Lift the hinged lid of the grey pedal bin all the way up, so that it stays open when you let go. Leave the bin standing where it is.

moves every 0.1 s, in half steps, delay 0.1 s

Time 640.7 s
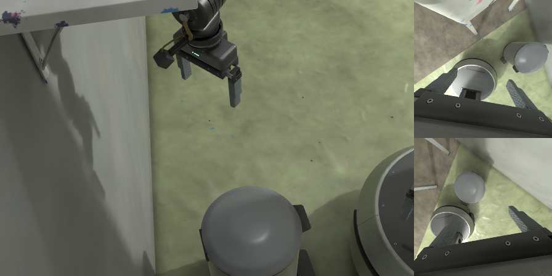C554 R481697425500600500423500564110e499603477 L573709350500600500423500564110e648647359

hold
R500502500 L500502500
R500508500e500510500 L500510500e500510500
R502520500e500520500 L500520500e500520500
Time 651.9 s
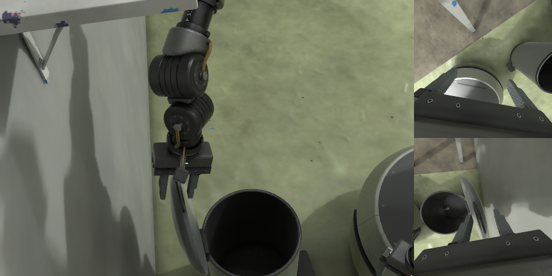C554 R459742394476595478405473485046e489650464 L573772350500600500423500564110e648710359

R538432522500500500540
R548432523500500498540
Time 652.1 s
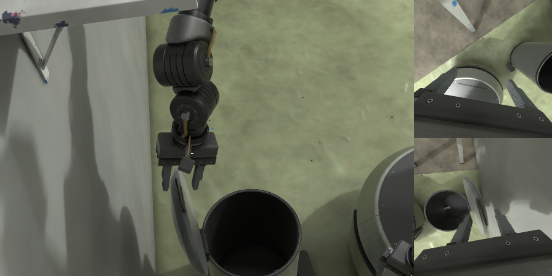C554 R462735396476594478405472485057e488646467 L573772350500600500423500564110e648710359

R556440524500500498540
R564450523500500500531
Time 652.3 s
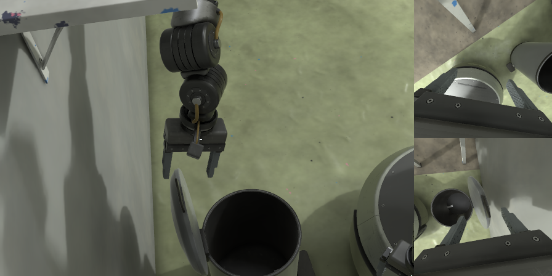C554 R468728399476594477405472485086e488642471 L573772350500600500423500564110e648710359

R558462520
R543476514
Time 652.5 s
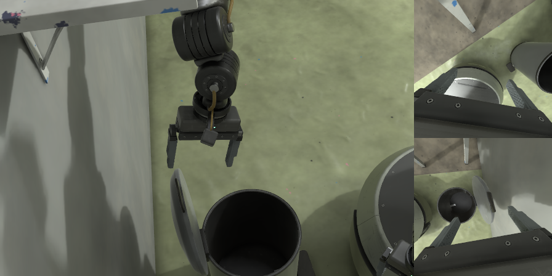C554 R474723401476594477405472485110e488640475 L573772350500600500423500564110e648710359

R523488508
hold
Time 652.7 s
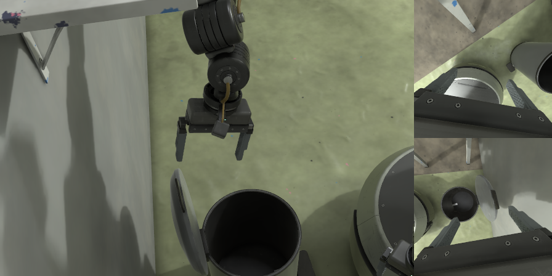C554 R478721402476594477405472485110e488638476 L573772350500600500423500564110e648710359

hold
R500500498
hold
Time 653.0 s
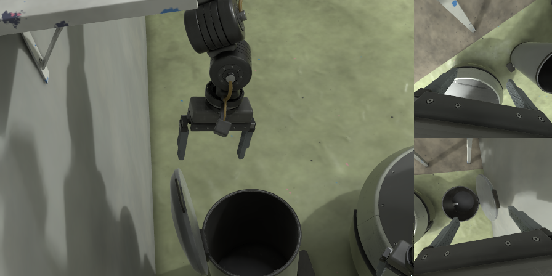C554 R479721403476594478405472485110e489638477 L573772350500600500423500564110e648710359

hold
hold
